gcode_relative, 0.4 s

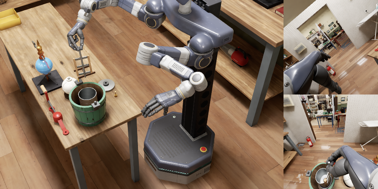R 578 -180 426, 10 64 -76, 98 -18 -2, 2, tips 15 35 124, 24 52 126, 6 53 125, -10 43 56, -22 42 51. L 470 397 401, 46 -8 -88, -87 15 -47, 96, tips 15 12 123, 21 -106 124, 4 -106 125, -13 -107 122, -28 -104 102. Base. Camera 1058 1324 1606, -35 -62 -71, -86 51 -2

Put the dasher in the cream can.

T1 G91 G1 X21.3 Y73.7 Z-0.2 A-0.4 B0.3 C-2.0 S0.1
T2 G91 G1 X0.2 Y0.9 Z-0.4
